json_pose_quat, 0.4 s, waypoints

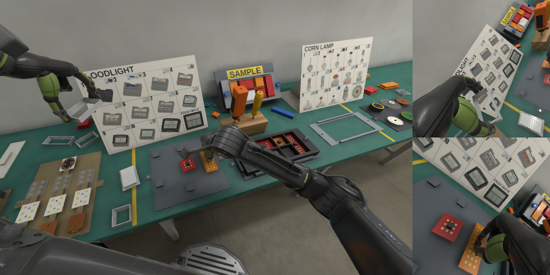R 428 83 27, 0 0 -100, 87 49 0, 2, tips 15 34 125, 16 60 126, 6 43 74, -10 40 66, -22 39 60. L 341 384 272, -1 0 -100, -100 0 1, 74, tips 15 -3 125, 23 -93 126, 7 -92 125, -10 -43 56, -22 -42 51. Base. Head 12 48. Camera 98 19 507, 65 14 -74, 21 -98 0
{"right": {"position": [0.428, 0.083, 0.027], "rotation": [0.000, 0.503, 0.864, 0.000], "gripper": 0.002, "thumb": [0.015, 0.034, 0.125], "index": [0.016, 0.060, 0.126], "middle": [0.006, 0.043, 0.074], "ring": [-0.010, 0.040, 0.066], "little": [-0.022, 0.039, 0.060]}, "left": {"position": [0.341, 0.384, 0.272], "rotation": [0.004, 0.706, -0.708, -0.002], "gripper": 0.074, "thumb": [0.015, -0.003, 0.125], "index": [0.023, -0.093, 0.126], "middle": [0.007, -0.092, 0.125], "ring": [-0.010, -0.043, 0.056], "little": [-0.022, -0.042, 0.051]}, "base": [0.000, 0.000, 0.000], "head": [0.210, 0.839]}

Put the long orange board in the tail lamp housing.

{"right": {"position": [0.428, 0.083, 0.032], "gripper": 0.000, "thumb": [0.016, 0.046, 0.121], "index": [0.018, 0.049, 0.122], "middle": [0.006, 0.043, 0.071], "ring": [-0.010, 0.040, 0.063], "little": [-0.021, 0.039, 0.057]}, "left": {"position": [0.341, 0.383, 0.273], "gripper": 0.059, "thumb": [0.015, -0.013, 0.126], "index": [0.023, -0.090, 0.126], "middle": [0.007, -0.085, 0.125], "ring": [-0.010, -0.042, 0.056], "little": [-0.021, -0.041, 0.052]}}
